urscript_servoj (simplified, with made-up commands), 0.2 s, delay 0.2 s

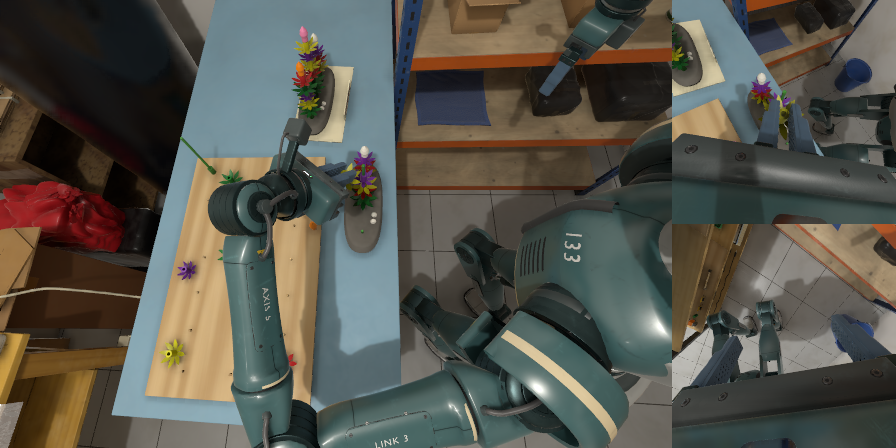R joints -8 121 35 125 -51 91 -133, 307 -282 200, 0 0 -100, 0 -100 0, 110. L joints 94 65 -69 102 -48 78 -43, 434 185 235, 5 -76 -64, -100 -7 0, 12. Torso joints 230. Base. Camera 234 335 681, 30 -17 -94, -68 -73 -9
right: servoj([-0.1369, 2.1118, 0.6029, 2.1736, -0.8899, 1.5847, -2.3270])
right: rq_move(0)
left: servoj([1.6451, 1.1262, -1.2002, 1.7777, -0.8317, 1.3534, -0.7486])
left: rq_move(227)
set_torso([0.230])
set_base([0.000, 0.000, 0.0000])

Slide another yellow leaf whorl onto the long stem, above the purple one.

left: servoj([1.6479, 1.0580, -1.2072, 1.8054, -0.8733, 1.2939, -0.6765])
left: rq_move(255)
set_base([0.000, 0.000, 0.0003])
